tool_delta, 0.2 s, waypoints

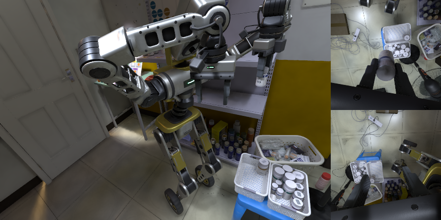R 104 243 410, 1 100 1, -92 0 40, 64. L 329 246 562, 0 100 0, 81 0 58, 31. Base. Camera 1448, -8 53 84, 99 15 0

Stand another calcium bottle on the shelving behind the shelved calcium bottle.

R500500500 L500500500500500500490 B496500518
